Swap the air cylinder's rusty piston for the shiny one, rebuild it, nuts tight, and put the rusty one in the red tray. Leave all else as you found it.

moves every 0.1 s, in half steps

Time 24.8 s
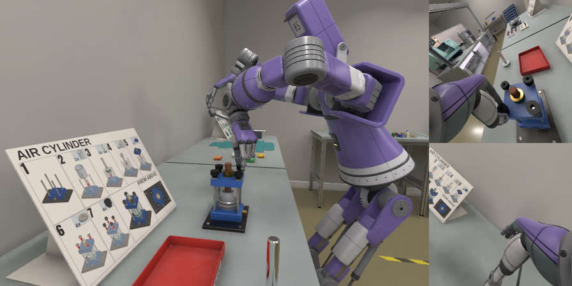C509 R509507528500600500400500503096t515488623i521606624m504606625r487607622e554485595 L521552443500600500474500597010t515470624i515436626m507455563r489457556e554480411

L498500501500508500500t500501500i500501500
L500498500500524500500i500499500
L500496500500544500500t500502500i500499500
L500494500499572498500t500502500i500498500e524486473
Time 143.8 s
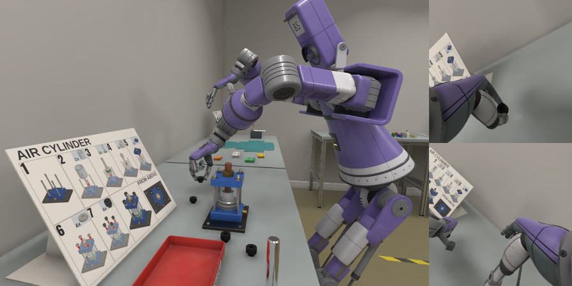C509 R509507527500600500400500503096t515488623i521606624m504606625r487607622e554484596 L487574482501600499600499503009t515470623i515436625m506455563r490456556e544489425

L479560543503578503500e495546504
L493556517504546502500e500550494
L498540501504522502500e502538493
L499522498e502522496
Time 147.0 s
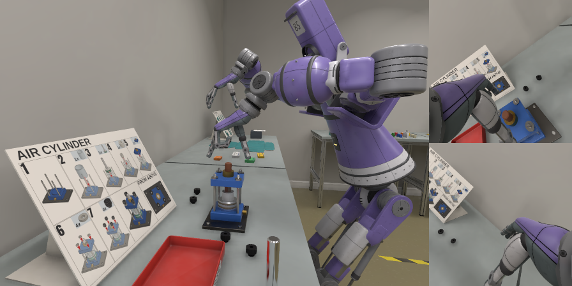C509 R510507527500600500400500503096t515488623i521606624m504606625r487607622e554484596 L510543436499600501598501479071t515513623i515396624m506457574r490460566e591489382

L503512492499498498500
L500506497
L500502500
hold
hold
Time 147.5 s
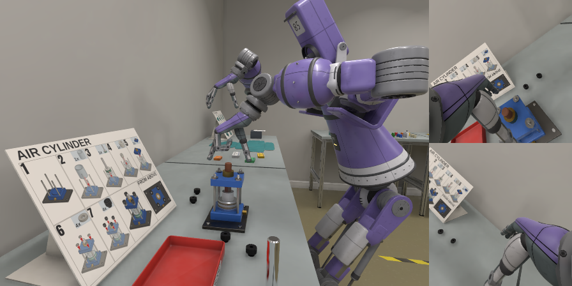C509 R509507528500600500400500503096t515488623i521606624m504606625r487607622e554484596 L511544436500600500598500480071t515513623i515396624m506457574r490460566e592489382

hold
Li501498499m500500501
Li503498499m499498515
Li506497500m498481539
Li507496499m499457546
Lm501444531
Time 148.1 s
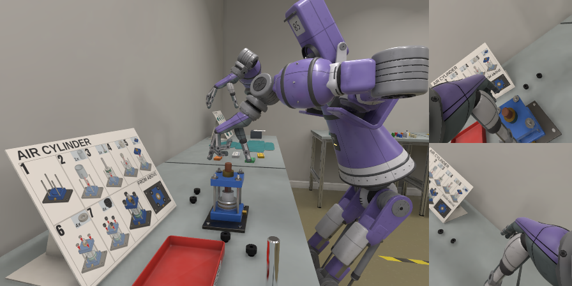C509 R509507527500600500400500503096t515488623i521606624m504606625r487607622e554484596 L510544436500600500598500480076t515512623i520396625m505447606r490460566e592489382

Lm502457510
Lm501478500
hold
hold
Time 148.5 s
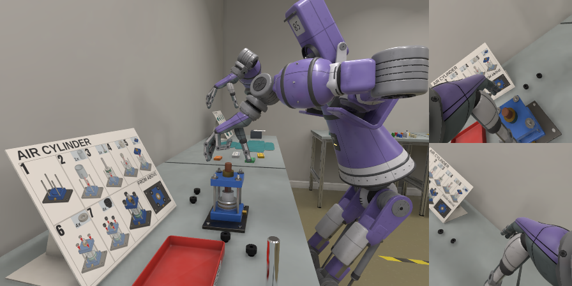C509 R509507527500600500400500503096t515488623i521606624m504606625r487607622e554484596 L510544436500600500598500480096t515513623i523394624m506394625r490460566e592489382

hold
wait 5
L500508500
L500520500
L500534500
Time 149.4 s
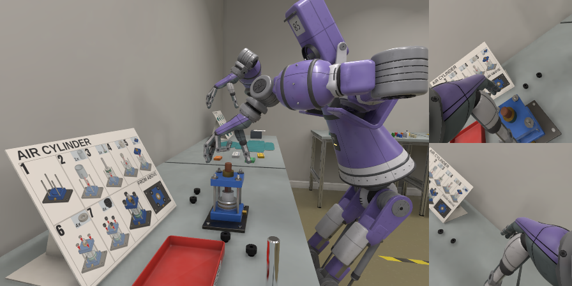C509 R509507528500600500400500503096t515488623i521606624m504606625r487607622e554484596 L511545436500600500598500480096t515513623i523394624m506394625r490460566e591490382

L497546500
L499550498
L500546500
L501536502
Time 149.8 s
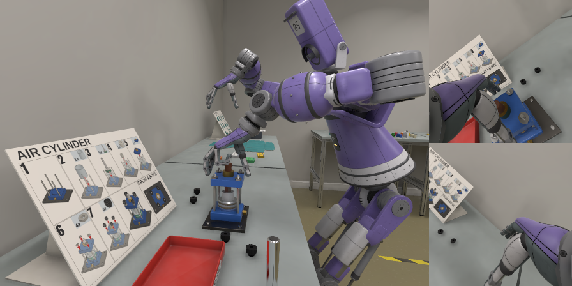C509 R509507527500600500400500503096t515488623i521606624m504606625r487607622e554484596 L510556436500600500598500480096t515513623i523394624m506394625r490460566e590492382

L500524500
L500512500
L500504500
hold
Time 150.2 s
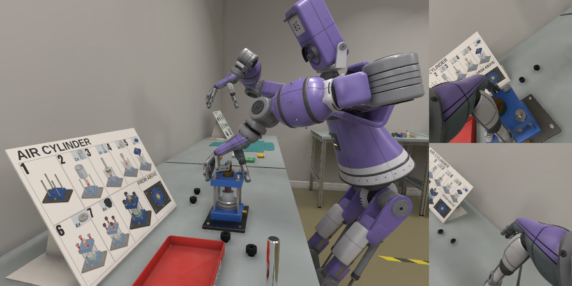C509 R509507527500600500400500503096t515488623i521606624m504606625r487607622e554484596 L510559436500600500598500480096t515513623i523394624m506394625r490460566e589493382

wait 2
Lt500496501i500502501m500501500
Lt500490501i500510501m500507500
Lt500491501i500514501m500512500
Lt500496500i501507500m500512500
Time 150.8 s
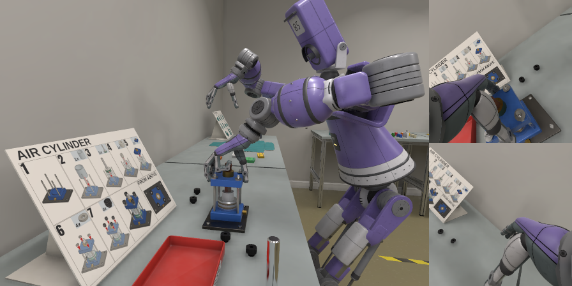C509 R509507527500600500400500503096t515488623i521606624m504606625r487607622e554484596 L510559436500600500598500480089t515506624i523403625m506401625r490460566e589493382

Lt500489502i500501501m500502500r500500499
Lt501474503i499507503m500505501r500500497
Lt502461501i499515503m500512501
Li499518502m500515500r500500497
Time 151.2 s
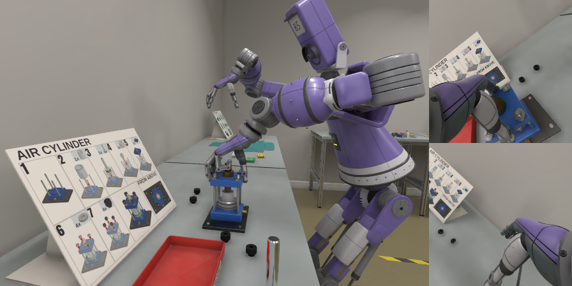C509 R510507527500600500400500503096t515488623i521606624m504606625r487607622e554484596 L511559436500600500598500480086t515502625i523401626m506402626r490459564e589493382

Lt502464498i499520501m500517499r500500497
hold
Lm500516499r500500497
Li499518502
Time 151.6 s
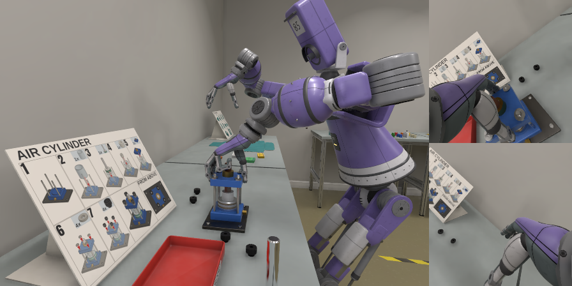C509 R509507527500600500400500503096t515488623i521606624m504606625r487607622e554484596 L510559436500600500598500480084t515502625i524403626m506403625r490459560e589493382

L500490500r500499497
L498478501
L498460501
L500446500r500499498
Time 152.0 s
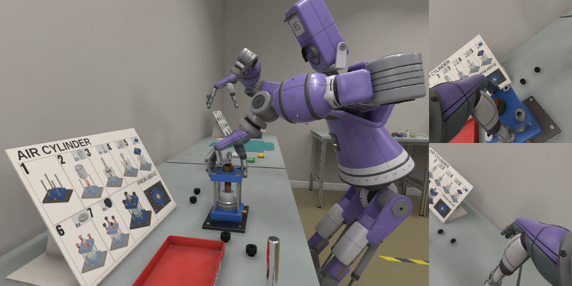C509 R509507527500600500400500503096t515488623i521606624m504606625r487607622e554484596 L511554436500600500598500480084t515502625i524403626m506403625r490458557e590492382

L498438501
L498438501
L498434504
L501430510
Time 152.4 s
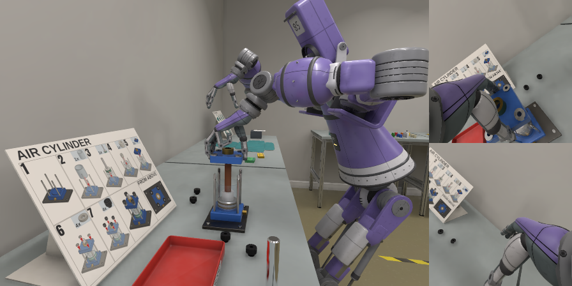C509 R509507527500600500400500503096t515488623i521606624m504606625r487607622e554484596 L510540436500600500598500480084t515502625i524402626m506403625r490458556e592490382

L503450537e481470512
L508488573
L509516596
L511534600
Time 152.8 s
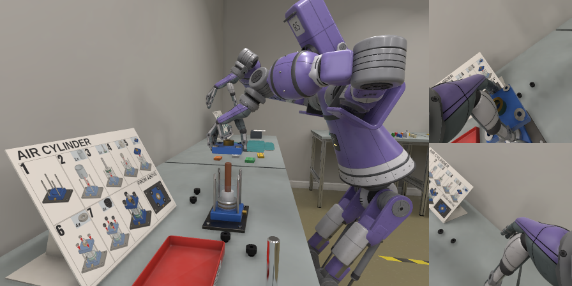C509 R509507527500600500400500503096t515488623i521606624m504606625r487607622e554484596 L512538450500600500598500480084t515502625i524402626m506403625r490458556e583484386

L509544598
L510550593e421492553
L509562583e424506556
Re502500499 L508574570e431522552
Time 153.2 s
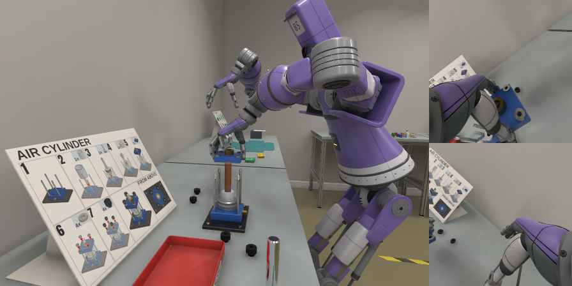C509 R509507528500600500400500503096t515488623i521606624m504606625r487607622e554484596 L514552472500600500598500480084t515502625i524402626m506403625r490458556e566483397

L508588557e442536549
L504592541e455550540
L504602526e464558535
L502600514e476560527
